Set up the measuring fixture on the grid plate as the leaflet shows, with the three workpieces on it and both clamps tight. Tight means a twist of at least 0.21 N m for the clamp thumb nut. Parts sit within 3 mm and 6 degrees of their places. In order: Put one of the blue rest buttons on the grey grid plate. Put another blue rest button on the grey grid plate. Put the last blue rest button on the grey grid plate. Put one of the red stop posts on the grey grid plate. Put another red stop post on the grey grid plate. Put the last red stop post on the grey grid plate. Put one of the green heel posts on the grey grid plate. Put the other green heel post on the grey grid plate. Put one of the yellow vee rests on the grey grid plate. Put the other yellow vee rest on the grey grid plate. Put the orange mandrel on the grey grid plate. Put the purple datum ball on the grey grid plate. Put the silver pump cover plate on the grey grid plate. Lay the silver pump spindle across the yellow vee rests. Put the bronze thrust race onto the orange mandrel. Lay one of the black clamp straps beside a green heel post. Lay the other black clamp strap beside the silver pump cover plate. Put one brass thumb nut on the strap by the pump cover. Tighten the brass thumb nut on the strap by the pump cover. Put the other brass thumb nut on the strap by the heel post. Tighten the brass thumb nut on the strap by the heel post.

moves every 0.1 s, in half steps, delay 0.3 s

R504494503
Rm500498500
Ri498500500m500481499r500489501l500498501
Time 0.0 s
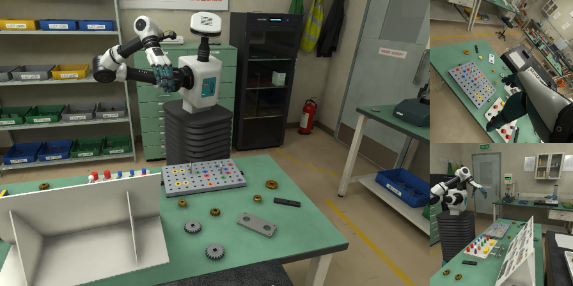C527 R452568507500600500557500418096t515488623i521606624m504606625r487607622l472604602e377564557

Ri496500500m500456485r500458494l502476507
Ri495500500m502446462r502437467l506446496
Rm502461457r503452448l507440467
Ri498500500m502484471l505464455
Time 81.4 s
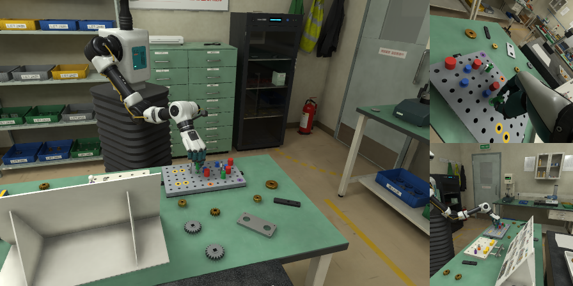C527 R484641484500600500558500418006t516532624i516560626m507545563r490543557l479541552e413614555

R500504500
R500508502
R500506502
R499506504
R500506502
R500506502
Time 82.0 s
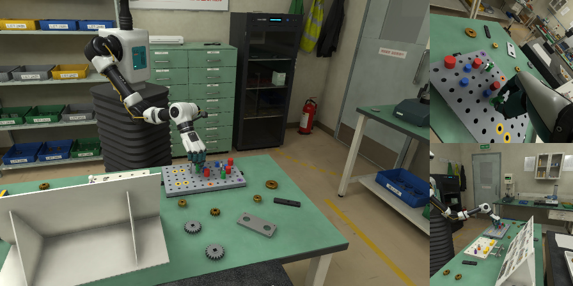C527 R485643484500600500558500418006t516532624i516560626m507545563r490543557l479541552e413614555

R500506502
R500506502
R500504502
hold
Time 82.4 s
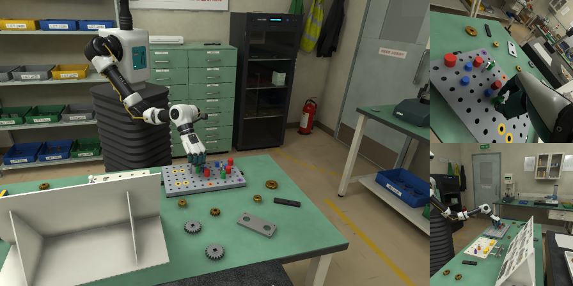C527 R485645484500600500558500418006t516532624i516560626m507545563r490543557l479541552e413615555

hold
Rt500504499i500496499
R499496504t500499500i500499500
R499492504t500498500i500502500
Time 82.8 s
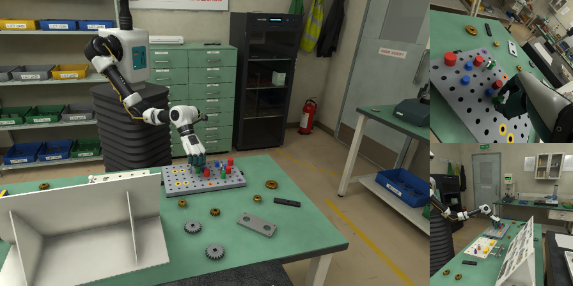C527 R485646484500600500558500418006t516532624i516560626m507545563r490543557l479541552e412615555

R500488502t500496500i500504500
R500472502t500490500i500512500m500500502r500499502l500499502
R498456502500498500500t500479500i500522500m500497504r500498503l500499503
R488448496500486500500t500480500i500521500m499500506r500499503
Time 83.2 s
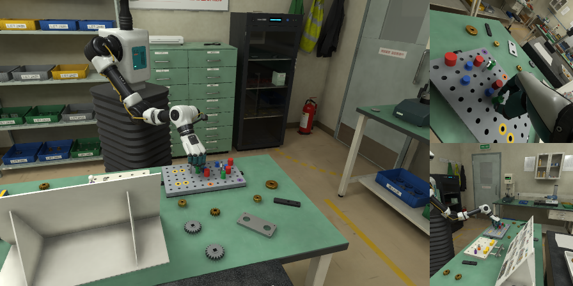C527 R485645484500600500558500418011t515528624i516564626m507545564r490543557l479541552e413615555

R475448488500472500500m499500506r500497504l501498503
R455456475500464500500i499505500m500500506r500498504l501498503
R439464464500462500500l501499503
R427476459500460500500r500500502
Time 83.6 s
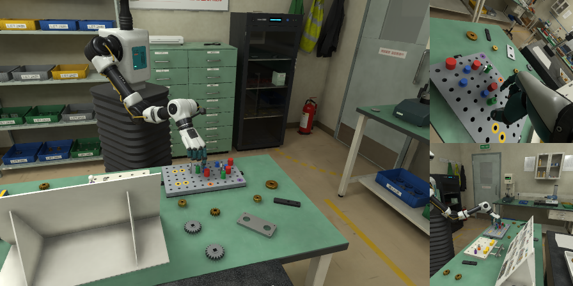C527 R481635482500600500568500426043t515507624i516586626m506544571r490540562l479539556e412614552

R425482458500460500500m500500501r500500502l500500501
R423490458500462500500l500500501
R424494456500462500500r500501501
R421498458500462500500r500501501l500501501
